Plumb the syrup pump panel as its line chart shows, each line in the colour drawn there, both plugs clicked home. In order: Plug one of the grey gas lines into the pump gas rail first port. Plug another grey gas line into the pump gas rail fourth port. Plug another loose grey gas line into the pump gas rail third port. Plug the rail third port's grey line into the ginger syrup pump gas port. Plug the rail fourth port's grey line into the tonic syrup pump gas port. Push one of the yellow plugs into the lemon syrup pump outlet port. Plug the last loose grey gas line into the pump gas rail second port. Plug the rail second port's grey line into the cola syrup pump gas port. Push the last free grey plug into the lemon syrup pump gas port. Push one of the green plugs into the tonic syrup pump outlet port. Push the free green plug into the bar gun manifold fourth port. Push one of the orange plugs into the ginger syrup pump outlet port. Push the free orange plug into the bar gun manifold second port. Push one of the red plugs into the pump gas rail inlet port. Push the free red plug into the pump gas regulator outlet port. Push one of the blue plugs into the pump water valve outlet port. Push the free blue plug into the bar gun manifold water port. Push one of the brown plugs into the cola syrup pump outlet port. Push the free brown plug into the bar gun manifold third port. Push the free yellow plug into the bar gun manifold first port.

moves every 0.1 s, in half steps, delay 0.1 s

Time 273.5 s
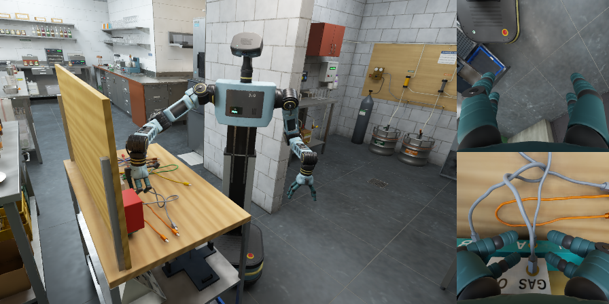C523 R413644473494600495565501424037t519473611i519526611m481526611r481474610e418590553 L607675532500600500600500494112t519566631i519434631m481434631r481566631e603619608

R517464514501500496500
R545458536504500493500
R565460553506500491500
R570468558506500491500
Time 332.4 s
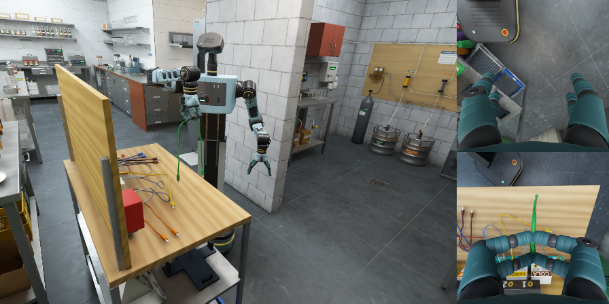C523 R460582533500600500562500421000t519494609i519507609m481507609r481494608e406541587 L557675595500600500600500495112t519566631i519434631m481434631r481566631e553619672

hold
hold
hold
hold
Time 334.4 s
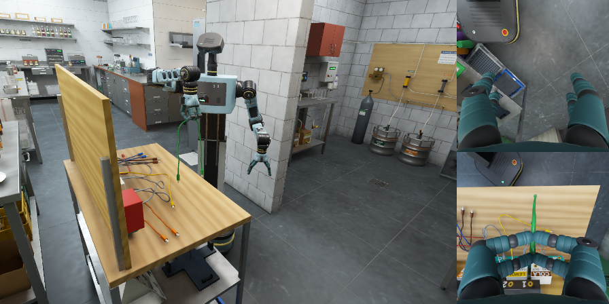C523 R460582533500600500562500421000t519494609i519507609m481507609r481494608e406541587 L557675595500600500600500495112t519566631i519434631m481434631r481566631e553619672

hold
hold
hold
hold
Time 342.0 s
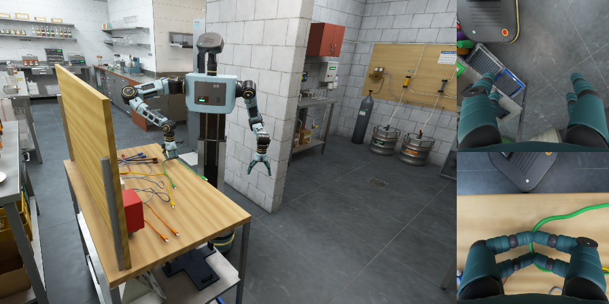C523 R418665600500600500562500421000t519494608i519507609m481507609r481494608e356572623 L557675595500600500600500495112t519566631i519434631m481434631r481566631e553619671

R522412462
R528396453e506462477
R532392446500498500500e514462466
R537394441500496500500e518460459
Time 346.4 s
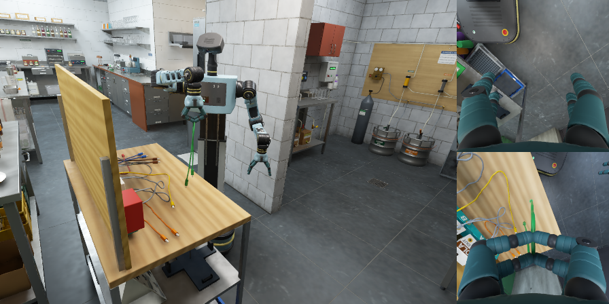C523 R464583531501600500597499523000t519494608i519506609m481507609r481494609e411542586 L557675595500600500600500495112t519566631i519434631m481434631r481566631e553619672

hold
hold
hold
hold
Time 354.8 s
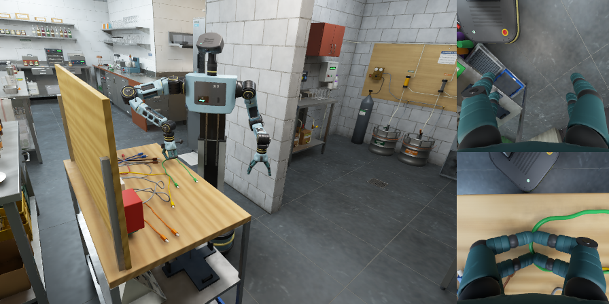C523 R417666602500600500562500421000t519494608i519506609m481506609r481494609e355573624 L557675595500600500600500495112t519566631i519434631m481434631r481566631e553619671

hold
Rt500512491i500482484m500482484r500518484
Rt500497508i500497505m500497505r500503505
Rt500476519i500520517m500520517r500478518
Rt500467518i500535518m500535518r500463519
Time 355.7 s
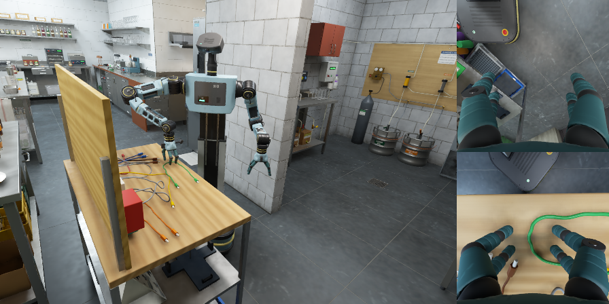C523 R417666602500600500562500421062t519461629i519539629m481539629r481460629e355573624 L557675595500600500600500495112t519566631i519434631m481434631r481566631e553619671

hold
R500496502
hold
R500496502
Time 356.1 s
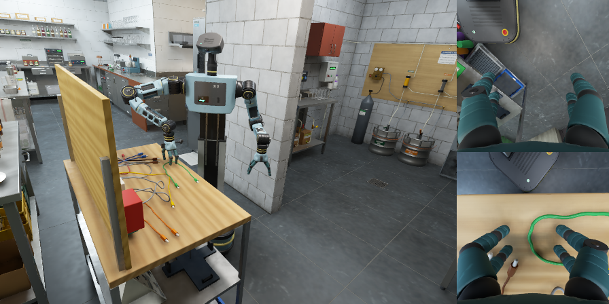C523 R417666602500600500562500421069t519457629i519543629m481543629r481457629e355573624 L557675595500600500600500495112t519566631i519434631m481434631r481566631e553619671

hold
R498496501
hold
R498496500
hold
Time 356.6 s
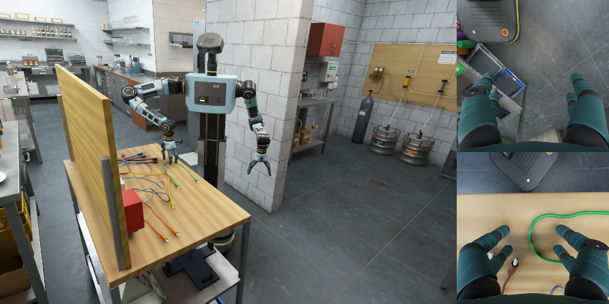C523 R417666602500600500562500421070t519457629i519543629m481543629r481457629e355572625 L557675595500600500600500495112t519566631i519434631m481434631r481566631e553619671

R498496500
R498496500
R498496500
R498496500
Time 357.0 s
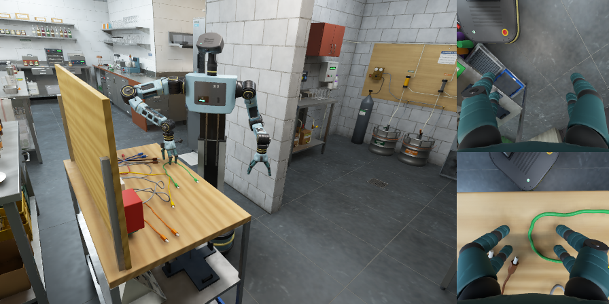C523 R416665601500600500562500421070t519457629i519543629m481543629r481457629e354572625 L557675595500600500600500495112t519566631i519434631m481434631r481566631e553619671

R498496500
R498494500
R496494499
R496490499
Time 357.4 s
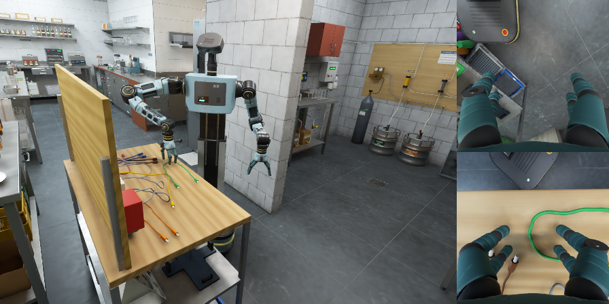C523 R416665601500600500562500421070t519457629i519543629m481543629r481457629e354572626 L557675595500600500600500495112t519566631i519434631m481434631r481566631e553619671

R498480500
R500466502
R500452502
R501452502
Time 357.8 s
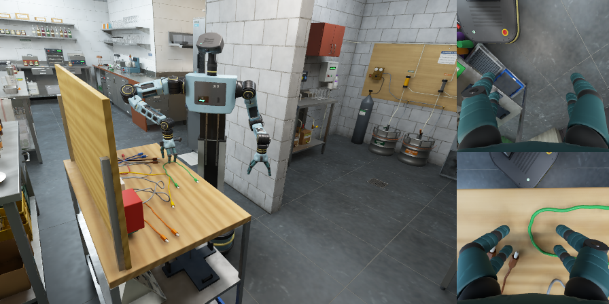C523 R415662601500600500562500422070t519457629i519543629m481543629r481457629e353570627 L557675595500600500600500495112t519566631i519434631m481434631r481566631e553619671

hold
R501484502
hold
hold
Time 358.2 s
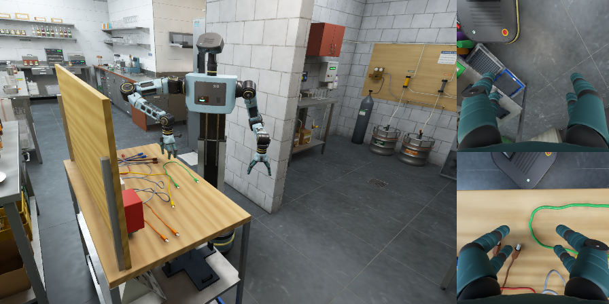C523 R415656601500600500562500421070t519457629i519543629m481543629r481457629e352568629 L557675595500600500600500495112t519566631i519434631m481434631r481566631e553619671

hold
hold
R501500502e498512510
Re500526518
Re497536530
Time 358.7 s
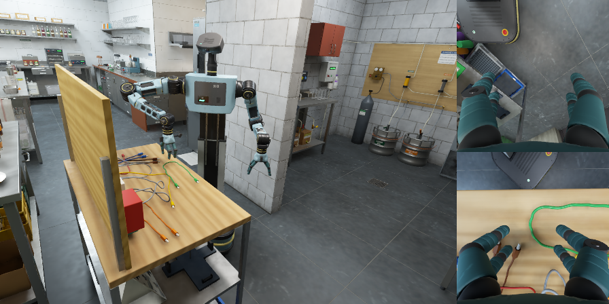C523 R415655601500600500562500422070t519457629i519543629m481543629r481457629e352569629 L557675595500600500600500495112t519566631i519434631m481434631r481566631e553619671

Re498540534
Re500540533
Re502540533
Re505540532
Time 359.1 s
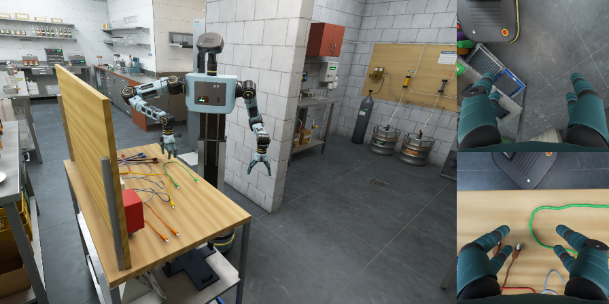C523 R416655601500600500562500422070t519457629i519543629m481543629r481457629e352575634 L557675595500600500600500495112t519566631i519434631m481434631r481566631e553619671

Re506540534
Re510544535
Re511546538
Re514552543
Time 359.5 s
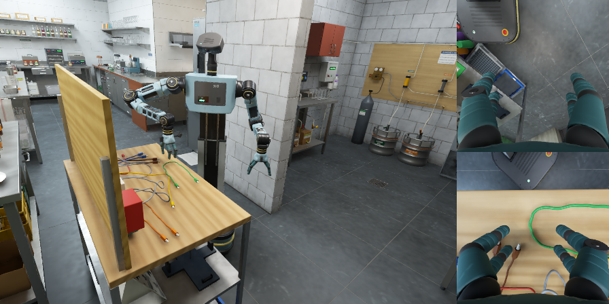C523 R416655601500600500562500422070t519457629i519543629m481543629r481457629e353582640 L557675595500600500600500495112t519566631i519434631m481434631r481566631e553619671

Re522558546
Re529564552
Re539572559
R500500502e550580564
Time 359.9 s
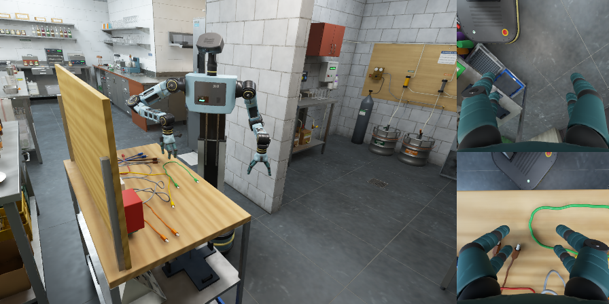C523 R416655601500600500562500422070t519457629i519543629m481543629r481457629e356591647 L557675595500600500600500495112t519566631i519434631m481434631r481566631e553619671

Re566586567
Re571580564
R500500502
hold
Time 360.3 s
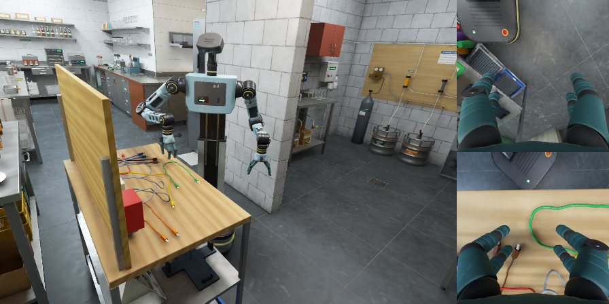C523 R415655601501600500562500422070t519457629i519543629m481543629r481457629e365604658 L557675595500600500600500495112t519566631i519434631m481434631r481566631e553619671

Re515512508
hold
hold
hold
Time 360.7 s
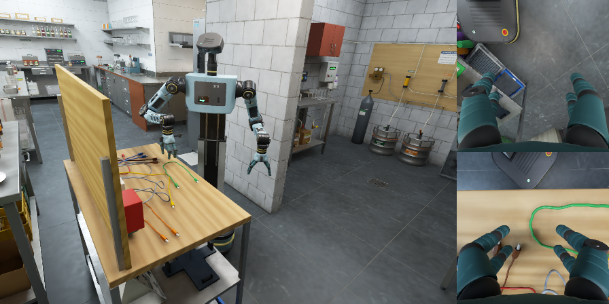C523 R415656601500600500562500421070t519457629i519543629m481543629r481457629e368607661 L557675595500600500600500495112t519566631i519434631m481434631r481566631e553619671

R507496481500486500500t500503494i500494491m500494491r500506491
R514494458500470500500t500515483i500485483m500485483r500515483
R526492426500448500500m500486484
R534490401500432500500i500492490m500491490r500508490
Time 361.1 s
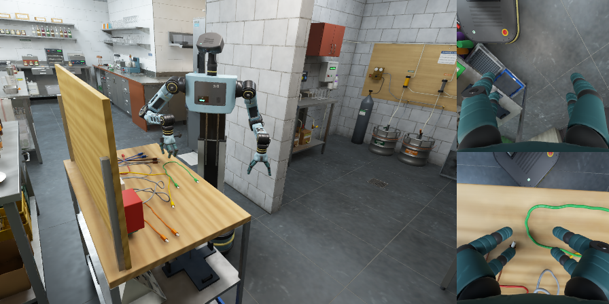C523 R416655598500600500567500426057t519463623i519536622m481537622r481464622e369608658 L557675595500600500600500495112t519566631i519434631m481434631r481566631e553619671

R540486386500422500500t500504499i500492497m500492497r500508497
R541484380500418500500t500502498i500498497m500498497r500502497
R541484380498416500500t500506497i500492496m500492496r500508496
R543484381498416500500t500512492i500483490m500483490r500517490
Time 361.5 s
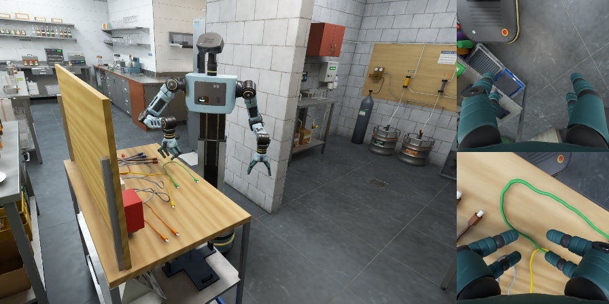C523 R423653578499600501593501464035t519474612i519525612m481525612r481475612e375611639 L557675595500600500600500495112t519566631i519434631m481434631r481566631e553619671

R543484381498416500500t500501499i500498499m500498499r500502499
R543484381499414498500t500495501i500507501m500507501r500493501
R542484378499414498500m500511504
R541486380499418498500i500507502r500493502
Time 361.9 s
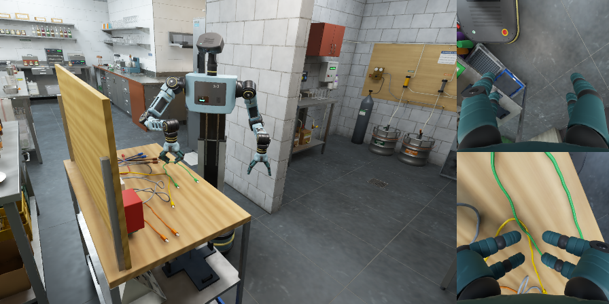C523 R430651558499600501599500512030t519476610i519522610m481522609r481478610e383608619 L557675595500600500600500495112t519566631i519434631m481434631r481566631e553619671

R536496393496430499500
R532506411496446499500
R521518437496466499500
R514524458
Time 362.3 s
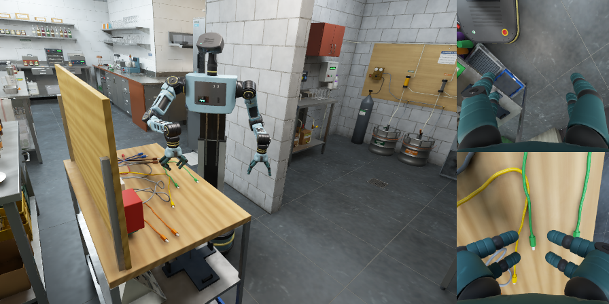C523 R436651541499600501587500549036t519474610i519526611m481526611r481474611e393601605 L557675595500600500600500495112t519566631i519434631m481434631r481566631e553619672

R507522479
hold
hold
R499500504498500500500
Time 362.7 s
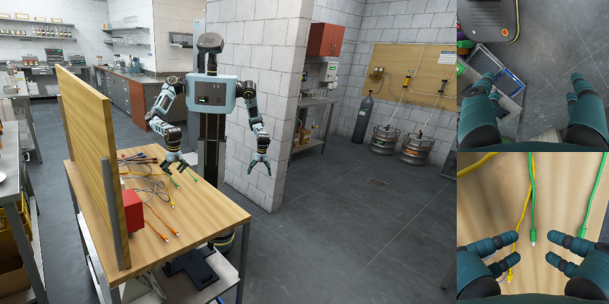C523 R438654536500600501585500553036t519474610i519526611m481526611r481474611e397600601 L557675595500600500600500495112t519566631i519434631m481434631r481566631e553619672

R499500504
hold
R497508505500504500500t500504498i500497498m500497498r500503498
R496524509502510500500
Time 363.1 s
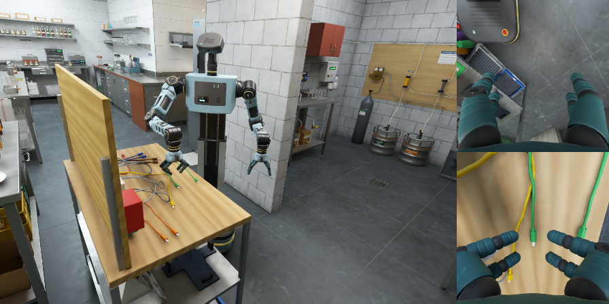C523 R438654537500600500585500553036t519474610i519526611m481526611r481474611e397600602 L557675595500600500600500495112t519566631i519434631m481434631r481566631e553619672

R494544515504518501500
R493562521505524503500t500505500i500496499m500496499r500504499
R493568521505524503500i500495500m500495500r500505500
R494564517503518503500t500500501i500499500m500499500r500501500
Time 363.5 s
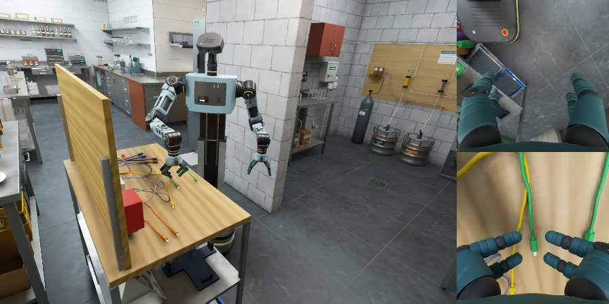C523 R437660538499600502589500546029t519479609i519523609m481523609r481477609e398602603 L557675595500600500600500495112t519566631i519434631m481434631r481566631e553619672

R497552512t500503498i500494497m500494497r500506497
R499542506500504500500t500501500i500499500m500499500r500501500
R499530504t500504498i500495498m500495498r500505498
R500520502t500505497i500493496m500493496r500507496
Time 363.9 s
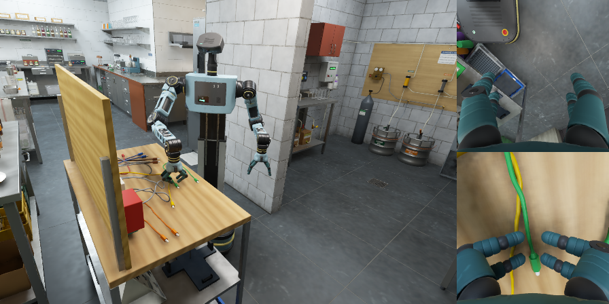C523 R436671540498600504592500539020t519482608i519519608m481518608r481481608e400604604 L557675595500600500600500495112t519566631i519434631m481434631r481566631e553619672

R500510502t500499501i500500501m500500501r500500501
hold
Rm500504503
hold
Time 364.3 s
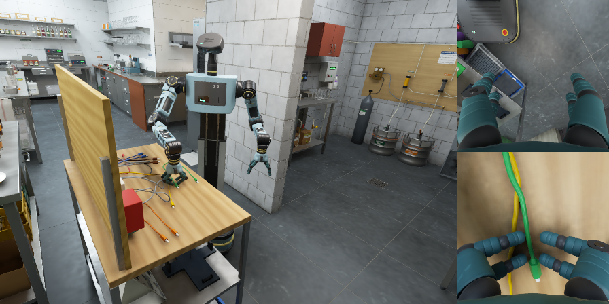C523 R436673540498600504592500539019t519482609i519517608m481517608r481483608e401605605 L557675595500600500600500495112t519566631i519434631m481434631r481566631e553619672

hold
Rt500505500i500495500m500496500r500504500
hold
Rt500505500m500495500r500505500
Rt500505500i500495500m500496500r500504500
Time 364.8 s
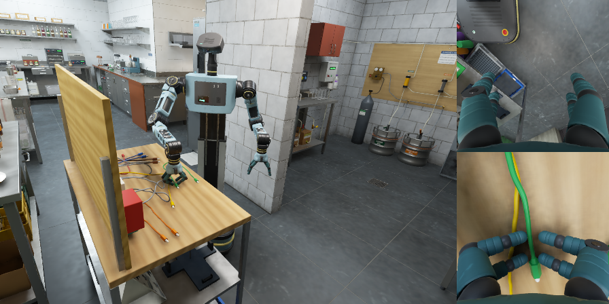C523 R436673540498600504592500539012t519486609i519514609m481515609r481485609e401605605 L557675595500600500600500495112t519566631i519434631m481434631r481566631e553619672

Rt500505500i500495501m500496501r500504501
Rt500505500m500496501r500504501
Rt500505500i500495500m500495500r500505500
Rt500506499i500495499m500501500r500501500
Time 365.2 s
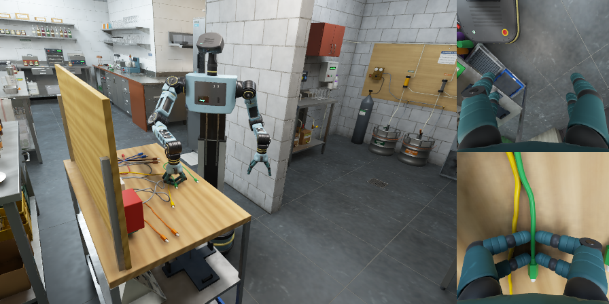C523 R437673540498600504592500539004t519491610i519510610m481511609r481490609e401605605 L557675595500600500600500495112t519566631i519434631m481434631r481566631e553619672

Rt500504497i500495496m500495497r500505497
Rt500510491i500485488m500486489r500514489
Rt500515485i500479479m500479481r500520481
Rt500516484i500477476m500478478r500521478
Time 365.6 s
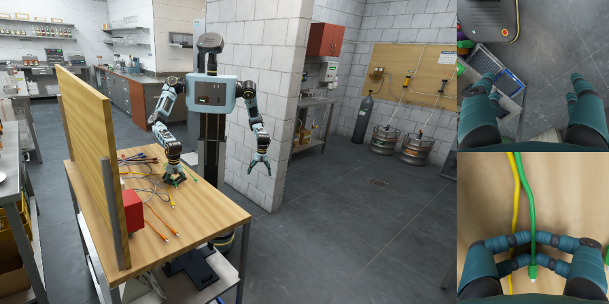C523 R436673540498600504592500539002t519491610i519510610m481510609r481491609e401605605 L557675595500600500600500495112t519566631i519434631m481434631r481566631e553619672

Ri500478477
R500500502i500478478
hold
hold
R500502502
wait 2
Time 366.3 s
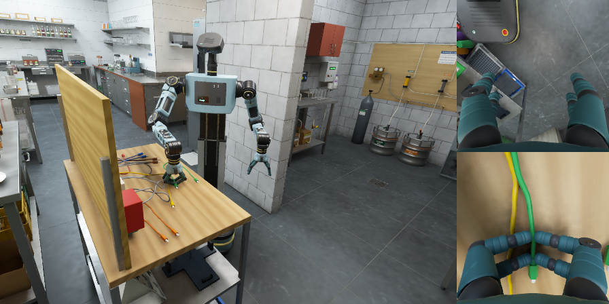C523 R436673540498600504592500539001t519492609i519509609m481509609r481492609e401605605 L557675595500600500600500495112t519566631i519434631m481434631r481566631e553619672

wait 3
R493482502498500500500
R487458503496502499500
R475414502494510499500
R465380502495524497500
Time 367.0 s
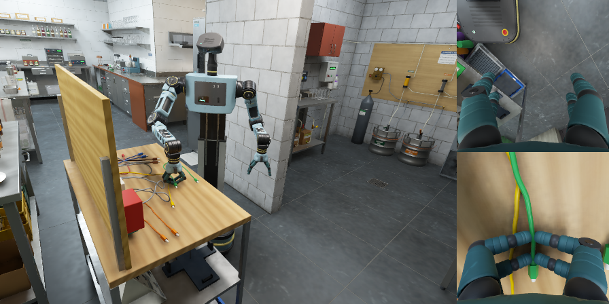C523 R436671540499600503592500538001t519492609i519509609m481509609r481492609e399605605 L557675595500600500600500495112t519566631i519434631m481434631r481566631e553619671

R453360497497546497500
R443360497498566500500
R419378505500578500500
R393400517502582500500
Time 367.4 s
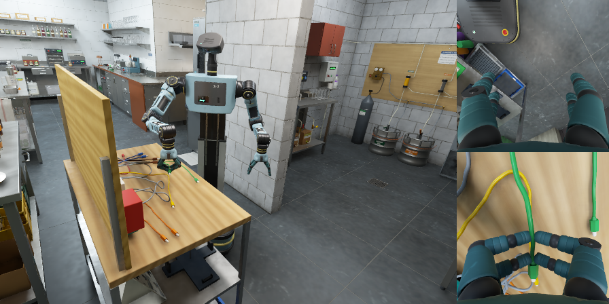C523 R430653540500600499597500523001t519492609i519509609m481509609r481492609e391602606 L557675595500600500600500495112t519566631i519434631m481434631r481566631e553619672

R367430532502576500500e413472539
R352452541502572500500e400462550
R347476545502570500500e401464562
R345496545502574499500
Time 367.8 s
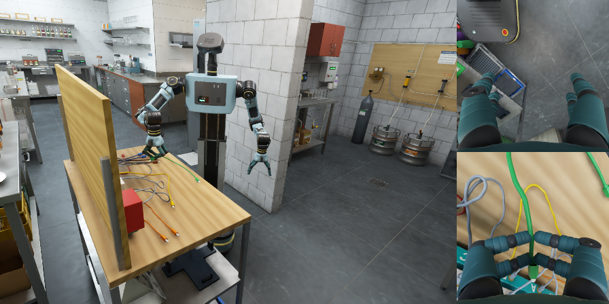C523 R410636543500600499597500474001t519492609i519509609m481509609r481492609e378598612 L557675595500600500600500495112t519566631i519434631m481434631r481566631e553619672

R348518542502578500500
R354536533502578500500
R371542514502564500500
R390542494501546502500m500479479
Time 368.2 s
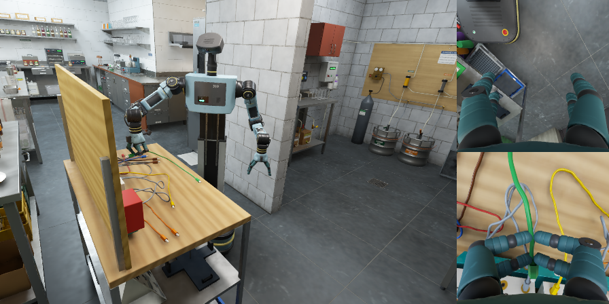C523 R385638550501600499577499436001t519492609i519509609m481509608r481492609e366595623 L557675595500600500600500495112t519566631i519434631m481434631r481566631e553619672

R416532480500526502500
R441524473
R462514477
R479508483
